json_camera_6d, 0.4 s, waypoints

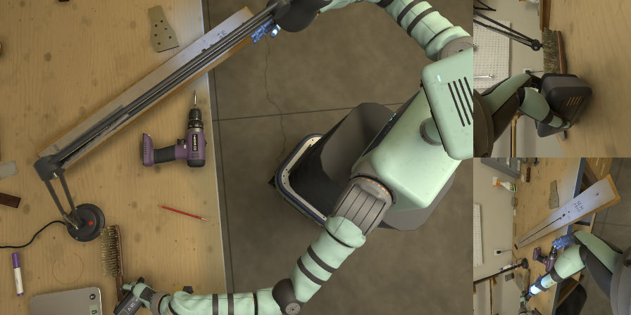R 70 -318 853, -69 71 -15, -43 -24 87, 81, tips 13 -10 103, 18 89 104, 3 90 105. L -304 422 984, -53 53 67, 74 67 6, 65, tips 12 -2 106, 18 -79 106, 3 -80 106. Camera 1999, 1 -16 -99
{"right": {"position": [0.070, -0.318, 0.853], "rotation": [-0.576, -0.667, -0.472, -0.434, -0.241, 0.868], "gripper": 0.081, "thumb": [0.013, -0.010, 0.103], "index": [0.018, 0.089, 0.104], "middle": [0.003, 0.090, 0.105]}, "left": {"position": [-0.304, 0.422, 0.984], "rotation": [0.412, -0.530, 0.741, 0.744, 0.665, 0.061], "gripper": 0.065, "thumb": [0.012, -0.002, 0.106], "index": [0.018, -0.079, 0.106], "middle": [0.003, -0.080, 0.106]}}

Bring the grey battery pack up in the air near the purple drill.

{"right": {"position": [0.070, -0.318, 0.853], "rotation": [-0.576, -0.667, -0.473, -0.434, -0.240, 0.868], "gripper": 0.081, "thumb": [0.013, -0.010, 0.103], "index": [0.018, 0.089, 0.104], "middle": [0.003, 0.090, 0.105]}, "left": {"position": [-0.304, 0.422, 0.985], "rotation": [0.411, -0.530, 0.742, 0.745, 0.665, 0.061], "gripper": 0.022, "thumb": [0.014, -0.038, 0.100], "index": [0.017, -0.055, 0.105], "middle": [0.003, -0.066, 0.104]}}
